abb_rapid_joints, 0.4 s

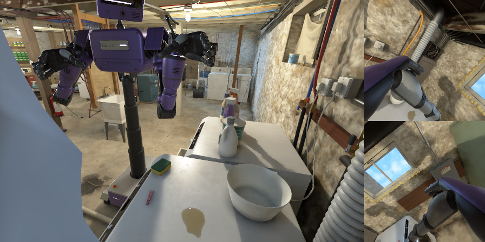R joints 35 13 -43 146 0 -96 111, 608 13 1507, 44 82 -36, 88 -48 -3, 168, tips 26 -19 216, 37 182 218, 7 183 219, -22 184 213, -49 181 180. L joints 26 13 39 145 2 -94 66, 612 734 1591, 94 0 -33, -5 -99 -12, 168, tips 26 18 216, 37 -182 218, 7 -183 219, -22 -184 213, -49 -181 180. Torso joints 781. Camera 1301 957 1585, -88 -29 -38, -32 95 1
T_ROB_R: MoveAbsJ [34.5,12.8,-43.4,146.1,-0.2,-96.3,111.2], vmax, fine, tool0;
T_ROB_R: g_MoveTo 168.0;
T_ROB_R: Set_thumb [26.2,-18.6,216.2];
T_ROB_R: Set_index [36.8,182.4,218.3];
T_ROB_R: Set_middle [7.0,183.1,219.3];
T_ROB_R: Set_ring [-21.9,183.8,212.8];
T_ROB_R: Set_little [-49.1,180.8,180.0];
T_ROB_L: MoveAbsJ [26.3,13.3,38.9,145.0,1.9,-94.2,65.8], vmax, fine, tool0;
T_ROB_L: g_MoveTo 168.0;
T_ROB_L: Set_thumb [26.3,18.5,216.2];
T_ROB_L: Set_index [36.9,-182.4,218.3];
T_ROB_L: Set_middle [7.0,-182.9,219.2];
T_ROB_L: Set_ring [-21.9,-184.0,212.8];
T_ROB_L: Set_little [-49.1,-180.8,180.0];
Set_torso [781.1];

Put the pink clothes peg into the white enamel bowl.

T_ROB_R: MoveAbsJ [34.5,12.7,-43.4,146.1,-0.2,-96.3,111.2], vmax, fine, tool0;
T_ROB_R: Set_thumb [26.1,-18.5,216.2];
T_ROB_R: Set_index [36.9,182.3,218.3];
T_ROB_R: Set_ring [-22.0,183.8,212.8];
T_ROB_R: Set_little [-49.1,180.7,180.0];
T_ROB_L: MoveAbsJ [26.4,13.3,38.8,144.9,1.9,-94.2,65.8], vmax, fine, tool0;
T_ROB_L: g_MoveTo 122.1;
T_ROB_L: Set_index [27.3,-182.4,217.3];
T_ROB_L: Set_middle [10.2,-75.8,138.5];
T_ROB_L: Set_ring [-18.0,-71.1,131.5];
T_ROB_L: Set_little [-35.5,-65.1,137.8];
